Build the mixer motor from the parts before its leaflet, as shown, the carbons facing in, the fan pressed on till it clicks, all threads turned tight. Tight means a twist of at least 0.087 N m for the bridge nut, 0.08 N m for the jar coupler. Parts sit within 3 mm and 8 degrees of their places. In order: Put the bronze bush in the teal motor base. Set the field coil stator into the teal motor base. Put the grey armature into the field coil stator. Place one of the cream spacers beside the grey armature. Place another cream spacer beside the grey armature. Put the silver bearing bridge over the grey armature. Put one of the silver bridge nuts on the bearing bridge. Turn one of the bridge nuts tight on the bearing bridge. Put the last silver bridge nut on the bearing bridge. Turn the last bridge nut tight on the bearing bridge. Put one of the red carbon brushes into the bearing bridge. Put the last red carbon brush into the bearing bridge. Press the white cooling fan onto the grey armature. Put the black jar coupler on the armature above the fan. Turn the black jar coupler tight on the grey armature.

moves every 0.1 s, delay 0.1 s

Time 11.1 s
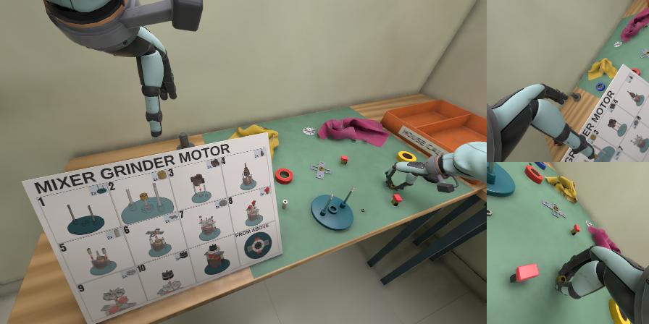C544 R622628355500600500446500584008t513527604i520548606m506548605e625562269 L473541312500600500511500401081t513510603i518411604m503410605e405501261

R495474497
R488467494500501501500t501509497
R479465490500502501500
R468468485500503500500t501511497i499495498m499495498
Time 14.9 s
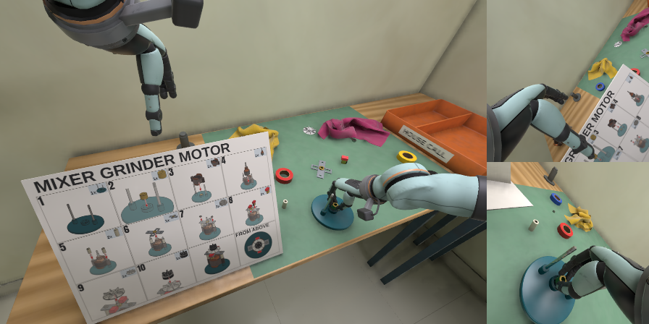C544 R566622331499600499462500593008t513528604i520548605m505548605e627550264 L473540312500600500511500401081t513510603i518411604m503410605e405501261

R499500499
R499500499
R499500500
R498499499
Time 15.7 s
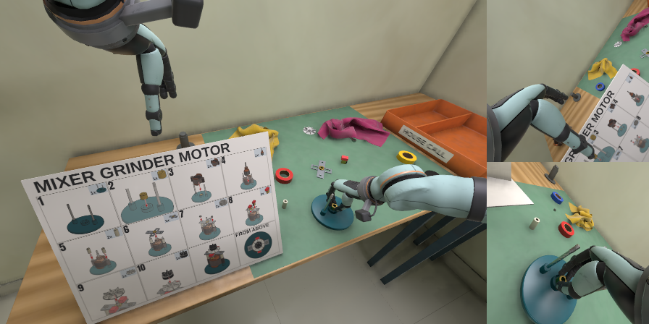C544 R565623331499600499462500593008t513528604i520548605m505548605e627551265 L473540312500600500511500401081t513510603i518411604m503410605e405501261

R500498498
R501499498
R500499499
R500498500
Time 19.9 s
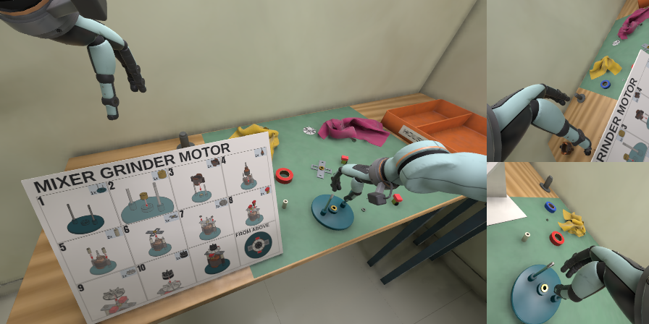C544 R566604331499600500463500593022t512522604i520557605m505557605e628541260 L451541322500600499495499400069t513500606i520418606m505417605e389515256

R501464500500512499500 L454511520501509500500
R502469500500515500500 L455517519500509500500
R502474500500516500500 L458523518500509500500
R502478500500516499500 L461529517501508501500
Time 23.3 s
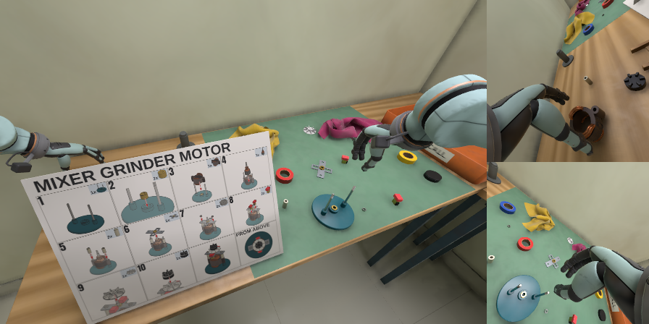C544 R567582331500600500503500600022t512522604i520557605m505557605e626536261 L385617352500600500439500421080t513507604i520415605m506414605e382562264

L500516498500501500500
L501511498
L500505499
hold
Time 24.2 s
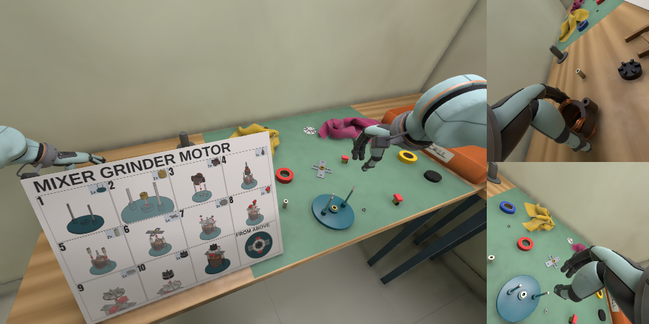C544 R567582331500600500503500600022t512522604i520557605m505557605e626536261 L385623352501600500438500421072t513503605i520420605m505417605e383566265

Lt500495500i500505500m500505500
Lt500495500i500506500m500505500
Lt500495500i500505500m500505500
Lt500495500i500505500m500505500
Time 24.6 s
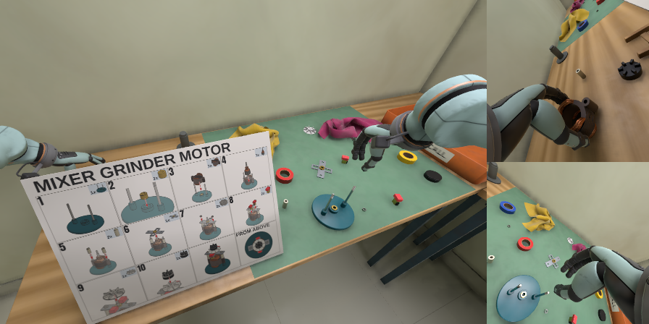C544 R567582331500600500503500600022t512522604i520557605m505557605e626536261 L385623352500600500438500421061t513498605i520426605m505423605e383566265

Lt500495500i500505500m500505500
Lt500501500i500501500m500505500
Lm500505500
Lm500505500
Lt500495500i500502500m500502499
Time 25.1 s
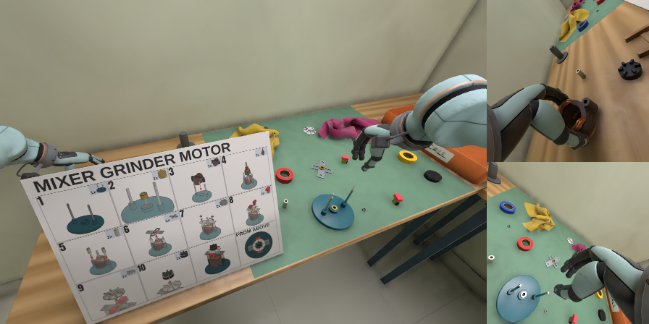C544 R567582331500600500503500600022t512522604i520557605m505557605e626536261 L385623352501600500438500421056t513497605i520428605m505429606e383566265

Lt501487500i500506500m500505499
Lt501480499i500509500m500508499
Lt501480498i499510499m500509498
Lt501480498i499511499m500510498
Lm500511498
L501498498
Lt502480498
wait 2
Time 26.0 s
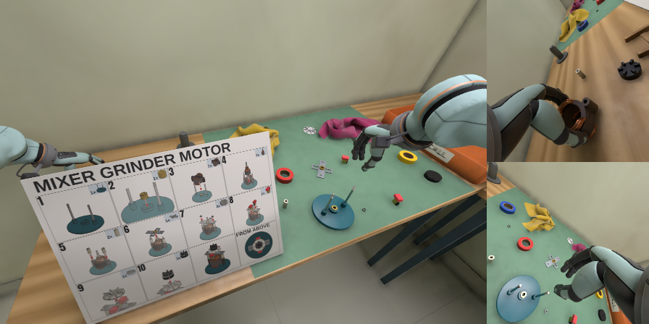C544 R567582331500600500503500600022t512522604i520557605m505557605e626536261 L385623352501600500438500421052t512495605i520430605m505430605e383566265

hold
hold
L501498498
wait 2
L501494498
L501490498
R501498499 L500483499
L500476499e500487501
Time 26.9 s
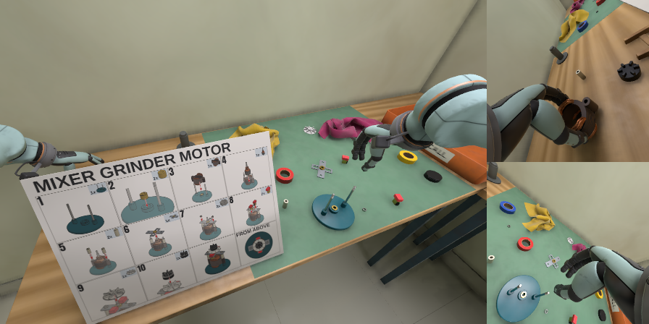C544 R567582331500600500503500600022t512522604i520557605m505557605e626536261 L385621352500600500438500421052t513495605i520430605m505430605e382565264

L501467498e499482501
L501460498
L501455499
L501452499
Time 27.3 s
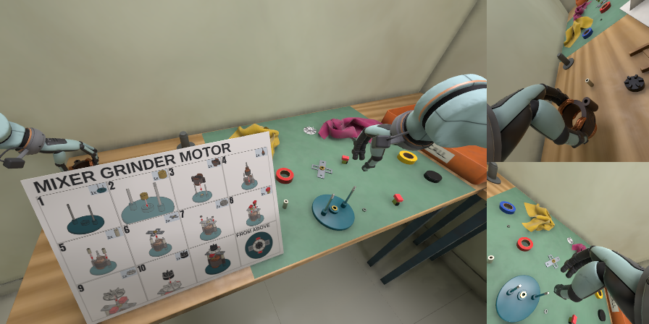C544 R568582331500600500503500600022t512522604i520557605m505557605e626536261 L385609352500600500438500421052t513495605i520430605m505430605e381558263

L501452499
L501456498
L501466498
L501477498
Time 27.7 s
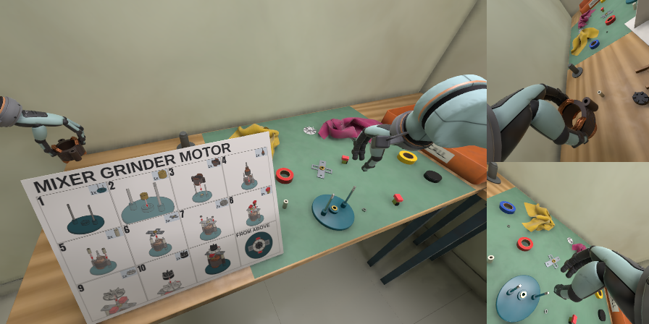C544 R568582332500600500503500600022t512522604i520557605m505557605e626536261 L385589352500600500438500421052t513495605i520430605m505430605e381550263

L501487499
hold
hold
hold
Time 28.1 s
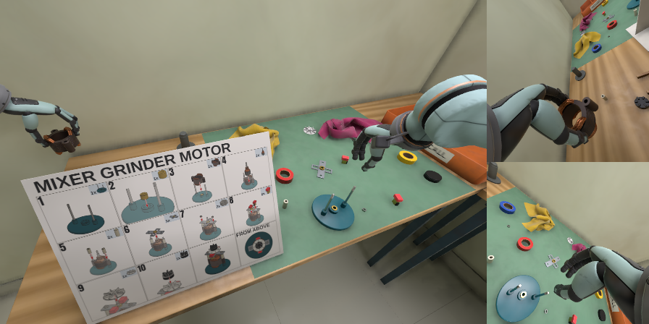C544 R568582332500600500503500600022t512522604i520557605m505557605e626536261 L385584352501600500438500421052t513495605i520430605m505430605e382548264

B500499500
B498492500
B494480500
B491467500
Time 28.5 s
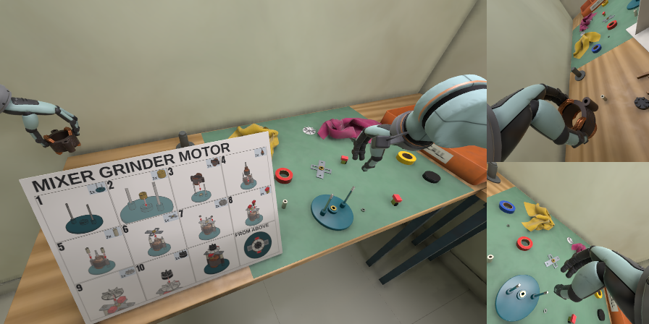C544 R568581331501600499503501600022t512522604i520557605m505557605e629536260 L386585352501600500438501421052t513495605i520430605m505430605e384547263

B488456501
B485448501
L504496498500500501500 B484445500
L500498498 B485446500
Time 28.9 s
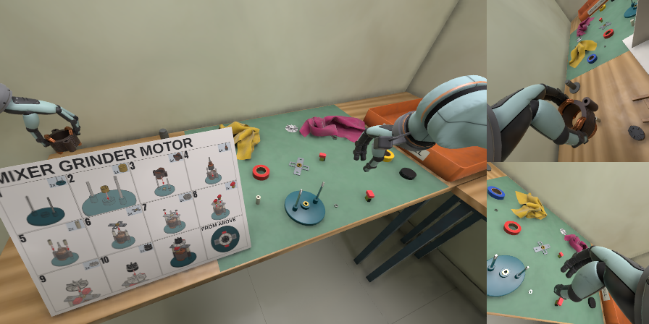C544 R568582331500600500503500600022t512522604i520557605m505557605e623536261 L386584352500600500438500421052t513495605i520430605m505430605e378547264

B486452501
B489460501
B492472500
B496486500
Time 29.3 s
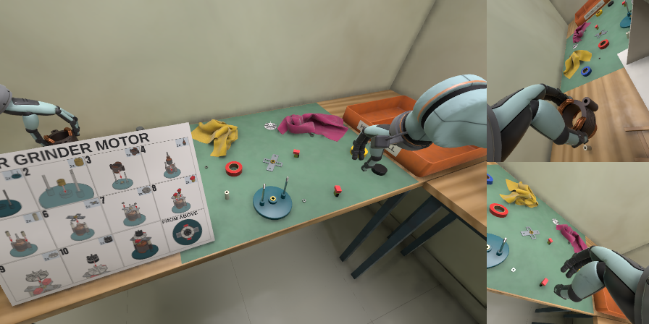C544 R567582332500600500503500600022t512522604i520557605m505557605e623536262 L385584352500600500438500421052t513495605i520430605m505430605e378548265

hold
Lt500480498m500509498
hold
hold
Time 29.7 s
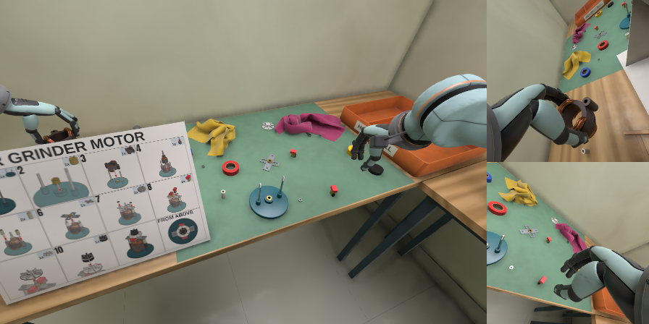C544 R568582332501600499502501600022t512522604i520557605m505557605e627536261 L385585352500600500438500421052t513495605i520430605m505430605e383548264

hold
hold
hold
hold
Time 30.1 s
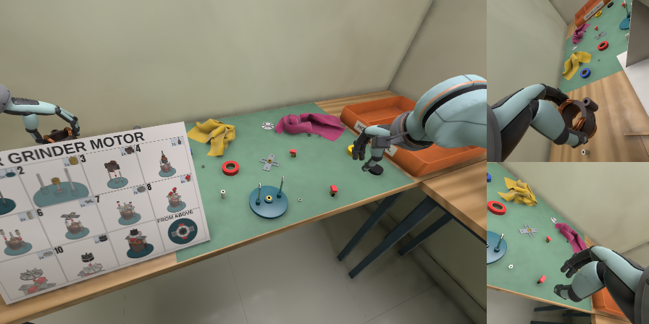C544 R567582332500600500503500600022t512522604i520557605m505557605e625536261 L385584352500600500438500421052t513495605i520430605m506430605e381548264

hold
L510496502500498500500
L522494506500496500500
L533492510500493500500
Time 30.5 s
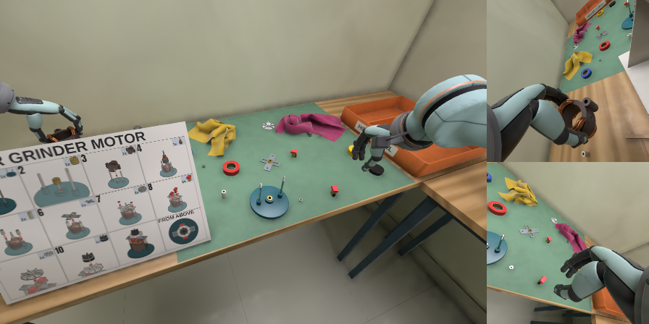C544 R568582331500600500503500600022t512522604i520557605m505557605e626536261 L388584353500600500440500420052t513495605i520430605m506430605e382547264

L541491514500491500500
L545490516500490500500
L547490517501490500500
L547490517501490500500
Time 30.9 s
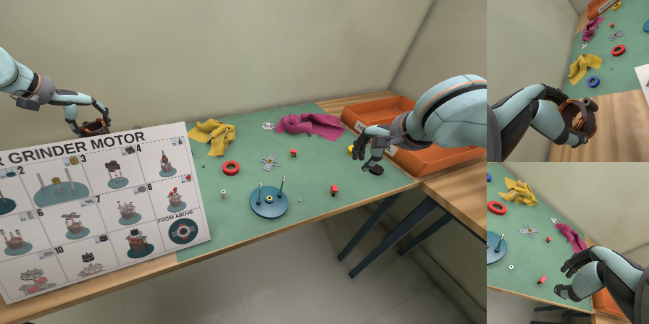C544 R568582332500600500503500600022t512522604i520557605m505557605e626536261 L406581360500600499452500412052t513495605i520430605m506430605e385545268

L547490516501490500500e522489519
L548490516501490500500e526488521
L547490516500490500500e530490521
L548491514500489500500
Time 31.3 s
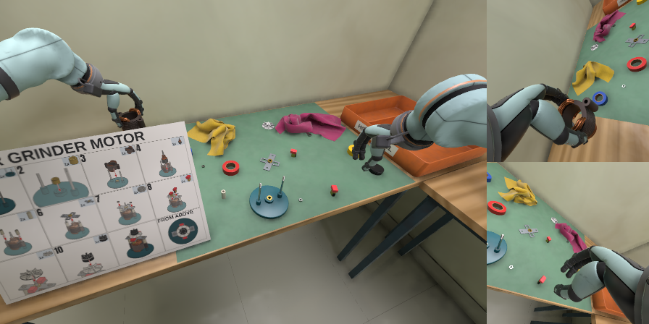C544 R568581331500600500503500600022t512522604i520557605m505557605e626536261 L429578370500600500468500405052t512495605i520430605m506430605e398539278

L549492511501489500500
L549494506501489500500
L549496501501489500500
L549499495501489500500
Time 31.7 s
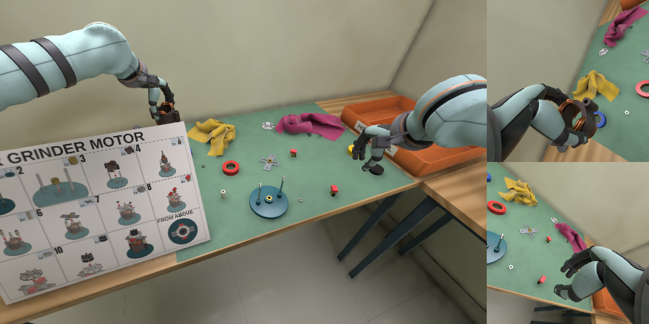C544 R567582331500600500503500600022t512522604i520557605m505557605e626536261 L451576374500600500484500401052t512495605i520430605m506430605e411535285

L549501490500489500500
L547503484500489500500e530487507
L545505479501489500500e527488505
L543506475501490499500e526491505
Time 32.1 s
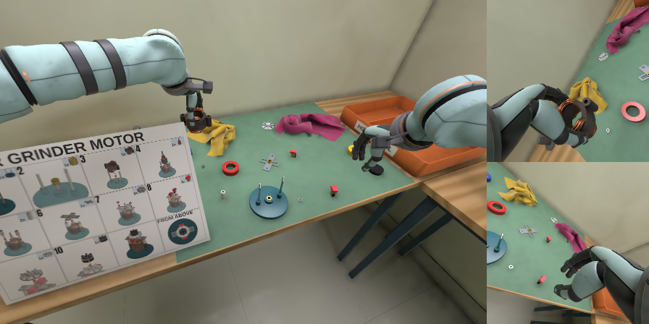C544 R567582331500600500503500600022t512522604i520557605m505557605e625536261 L470579369500600500499500400052t512495605i520430605m506430605e420531288

L541507473500490499500e527492504
L541507472500490500500e530492503
L541509472500490500500e534494502
L541508472500490500500
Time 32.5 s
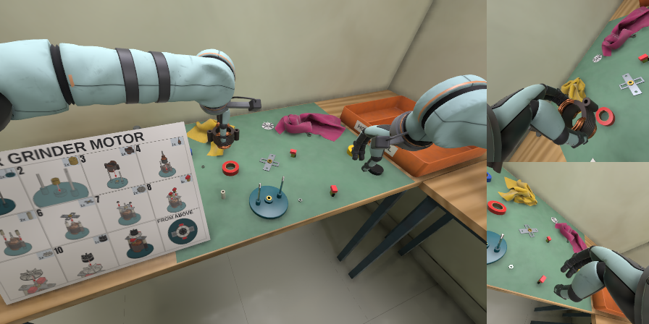C544 R567582331500600500503500600022t512522604i520557605m505557605e625536261 L492584357500600501517501401052t512495605i520430605m506430605e435526289

L540508471500490500500
L540508471500491499500
L540508472500491499500
L537510474500491500500
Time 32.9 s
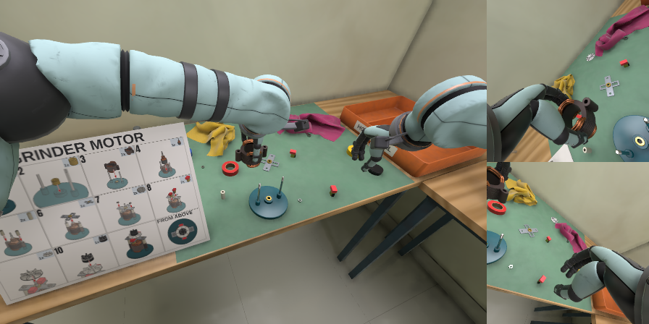C544 R567582332500600500503500600022t512522604i520557605m505557605e625536261 L510589345501600501531501405052t512495605i520430605m506430605e453524289

L532513477500492500500
L519516485
L507515493500499500500
L500508497
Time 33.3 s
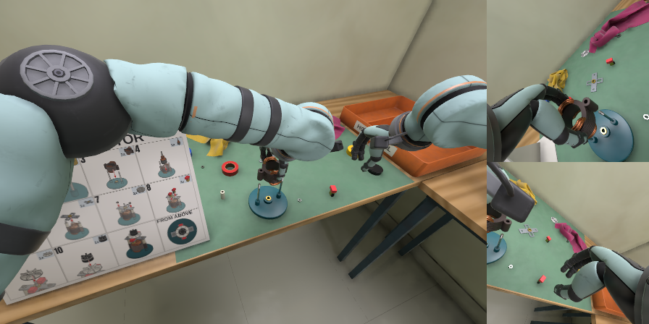C544 R567582332500600500503500600022t512522604i520557605m505557605e625536261 L520596339500600501538501408052t512495605i520430605m506430605e463527287

hold
L499497499
hold
L499497498500500499500
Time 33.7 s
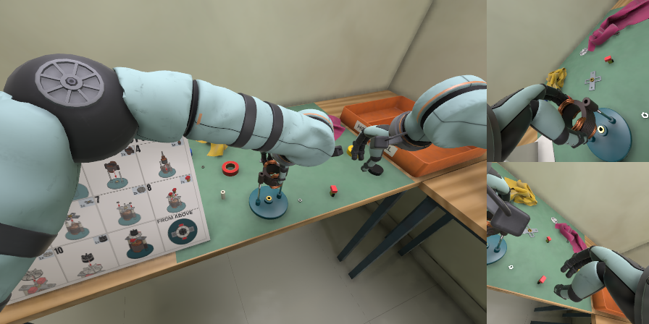C544 R567582332500600500503500600022t512522604i520557605m505557605e625536261 L520598339500600501538501408052t512495605i520430605m506430605e464528287

L498500499500500498500
L497502499500501498500t502480498m500509499
L497502499
L499502499
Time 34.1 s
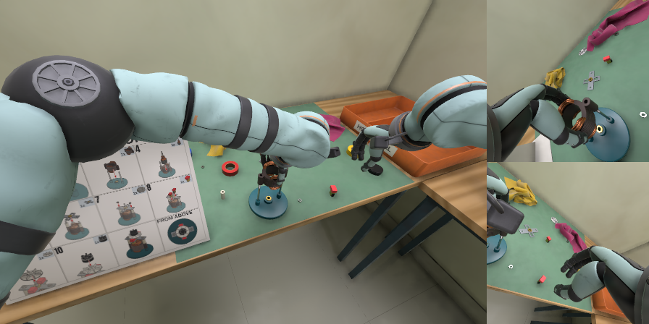C544 R567582332500600500503500600022t512522604i520557605m505557605e625536261 L520599339502600501538500407052t513495605i520430605m506430606e463529288

L500502498
L499501498
hold
hold
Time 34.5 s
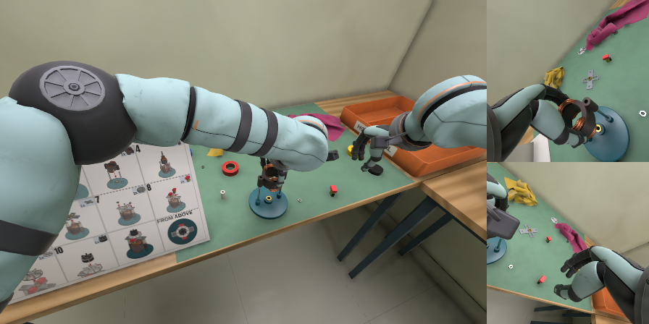C544 R567582332500600500503500600022t512522604i520557605m505557605e625536261 L520601339502600501538500407052t513495605i520430605m506430606e463530288

L499497499
hold
L499498498
L499504498
L499510499
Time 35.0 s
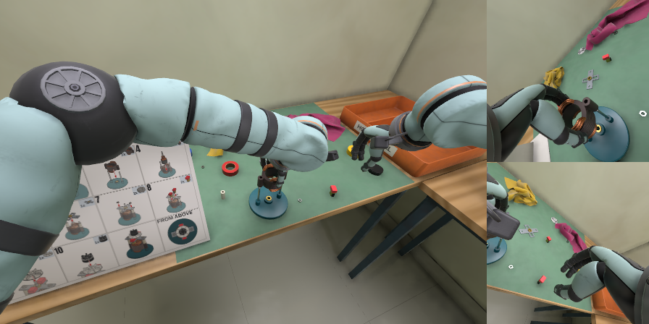C544 R567582332500600500503500600022t512522604i520557605m505557605e625536261 L520601339502600501538500407052t513495605i520430605m506430606e463530288

L499514499
L499516498
L499517498
L499517498499501499500
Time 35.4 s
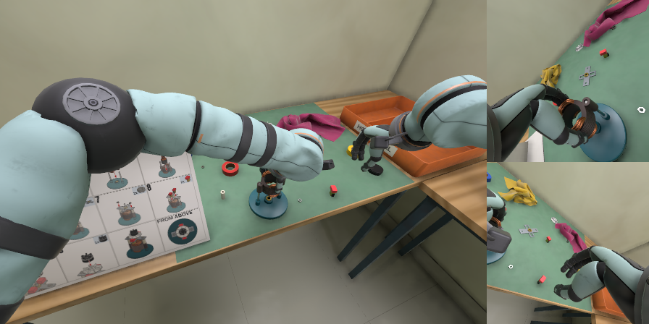C544 R567582332500600500503500600022t512522604i520557605m505557605e625536261 L520608339502600501538500407052t513495605i520430605m506430606e464534289

L499515498
L499511498
L499507499
L500504499
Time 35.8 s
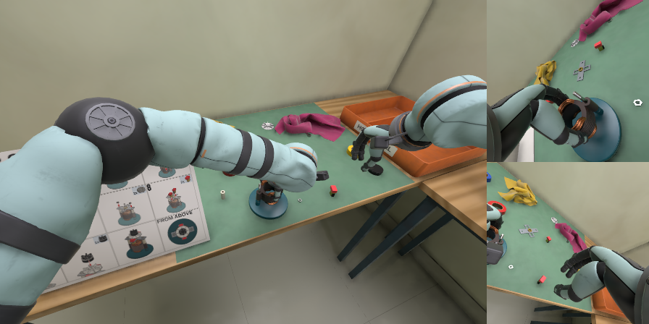C544 R567582332500600500503500600022t512522604i520557605m505557605e625536261 L520617338503600500537499407052t513494605i520430605m506430606e464540290

hold
L499498498
hold
hold
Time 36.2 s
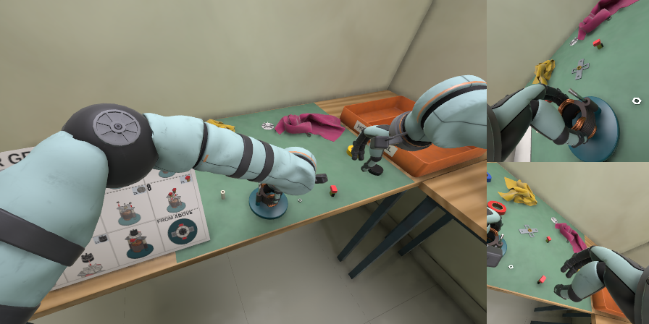C544 R567582332500600500503500600022t512522604i520557605m505557605e625536261 L520618339503600500537499407052t513494605i520430605m506430606e465541291

hold
hold
L498497498
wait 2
L499498498t501485499i499508500m500507499
Lt500495500i500503500m500503500
Lt500501500i500499500m500499500
Lt500502500i500499500m500499500
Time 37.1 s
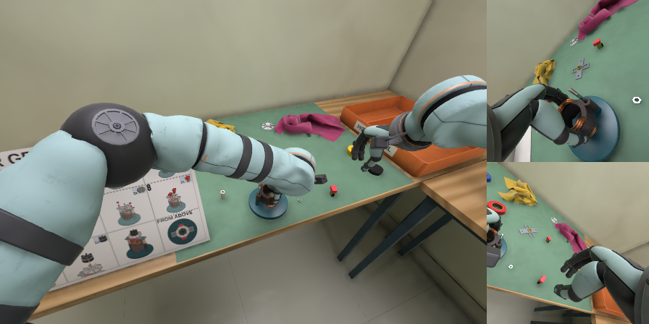C544 R567582332500600500503500600022t512522604i520557605m505557605e625536261 L520618338503600500537499407053t513495605i520429605m506429606e464541291

Lt500502500i500498500m500498500
Lt500502500i500498500m500498500
Lt500505500i500494500m500493500
Lt500507500i500492500m500491500
Lt500505500m500493499
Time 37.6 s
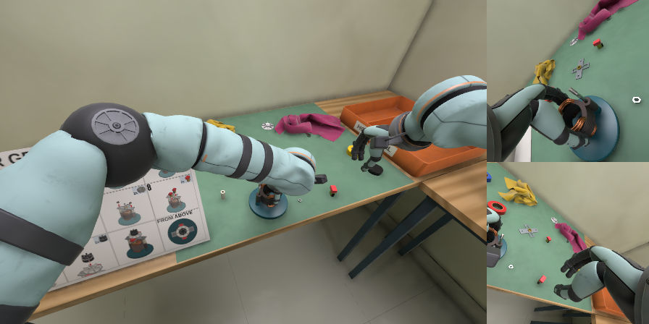C544 R567582332500600500503500600022t512522604i520557605m505557605e625536261 L520618338503600500537499407061t513498605i521425605m506425606e464541291

hold
hold
hold
L499488499
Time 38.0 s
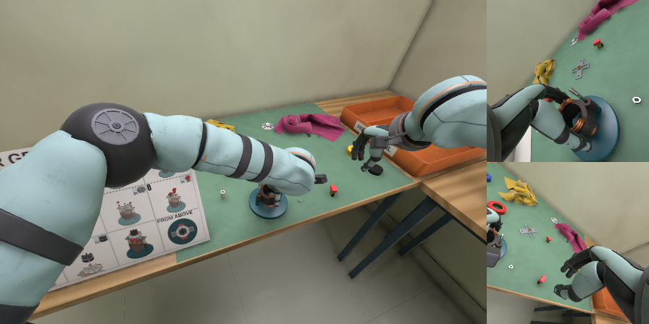C544 R567582332500600500503500600022t512522604i520557605m505557605e625536261 L520618338503600500537499407072t513503605i521419605m506419605e464541291

L499475499e500484497
L498464499
L498458499
L494454501
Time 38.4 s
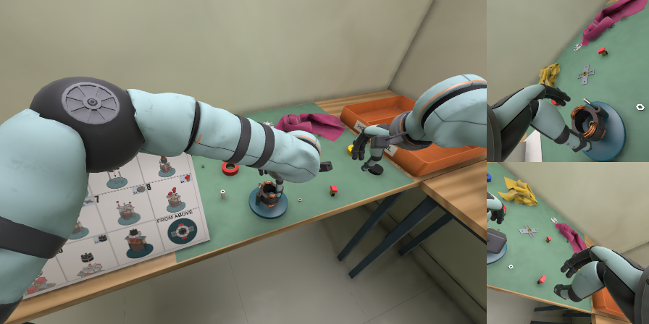C544 R567582332500600500503500600022t512522604i520557605m505557605e625536261 L519606338503600500537499407072t513503605i521419605m506419605e463534289

L489453504500501501500
L483452508
L478452510500502500500
L476452511500502500500
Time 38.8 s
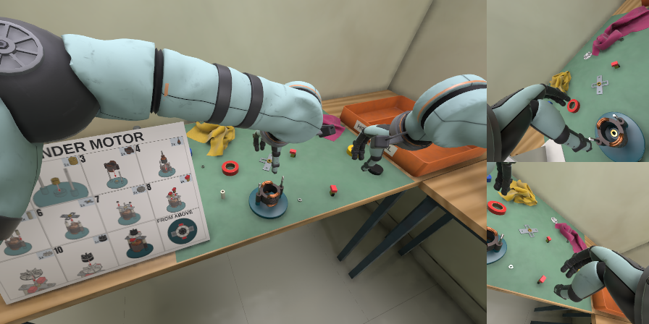C544 R567582332500600500503500600022t512522604i520557605m505557605e625536261 L514585341502600500535499406072t513503605i521419605m506419605e457523287

L476452511500502500500
L475452511500502500500
L475453511500502500500
L472455509500503501500
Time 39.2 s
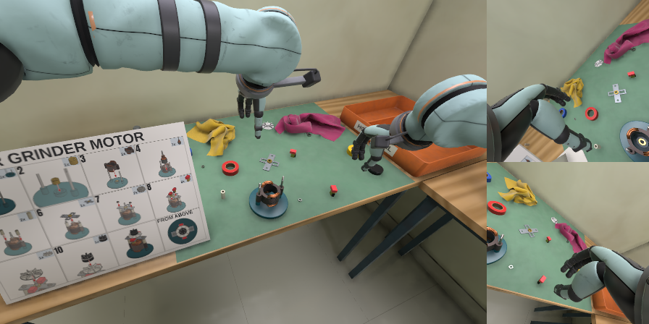C544 R567582332500600500503500600022t512522604i520557605m505557605e625536261 L502562347503600500532499405072t513503605i521419605m506419605e445513284

L466459508500503501500
L461464506500504500500
L456469504500504500500
L452476501500504500500
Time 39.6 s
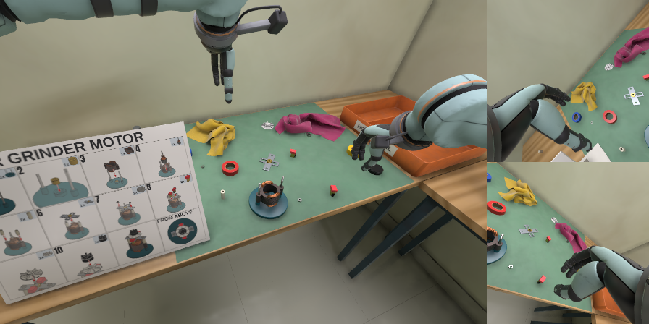C544 R567582332500600500503500600022t512522604i520557605m505557605e625536261 L488548350502600500527499404072t513503605i521419605m506419605e436510281

L449482498500505500500
L447489496500505501500
L446495495500505501500
L446497494500505500500
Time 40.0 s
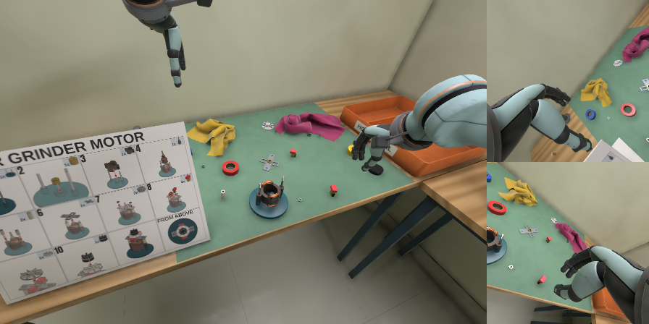C544 R567582332500600500503500600022t512522604i520557605m505557605e625536261 L465542350502600500519500402072t513503605i521419605m506419605e417510276

L446498493500505500500e463507482
L446498493499505500500e466509481
L447498492499505500500
L447499493500505501500
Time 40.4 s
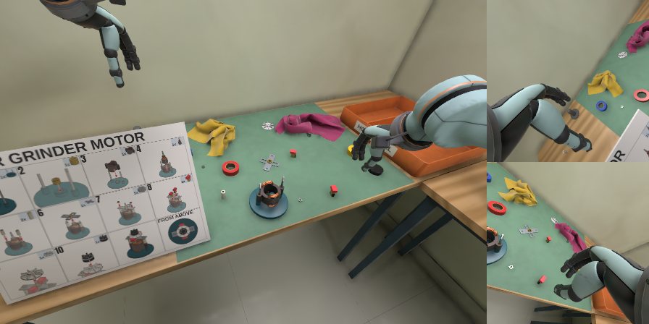C544 R567582332500600500503500600022t512522604i520557605m505557605e626536261 L439541347502600500510500401072t513503605i521419605m506419605e396515266

L447499494500505501500
L447499493500505500500
L447499493500505500500
L447499493500505501500
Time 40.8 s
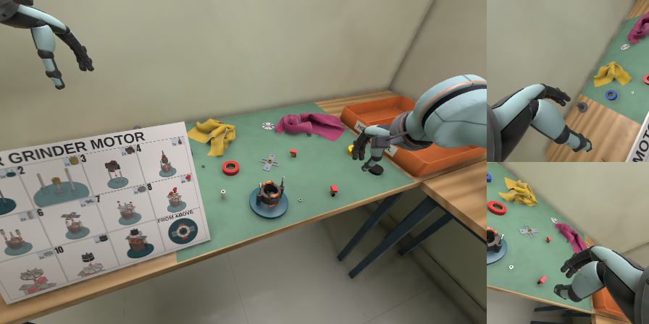C544 R567582332500600500503500600022t512522604i520557605m505557605e626536261 L415541344502600500502500400072t513503605i521419605m506419605e385521257

L447499493500505501500
L447500493500505500500
L448503492500505500500
L449508491500505501500
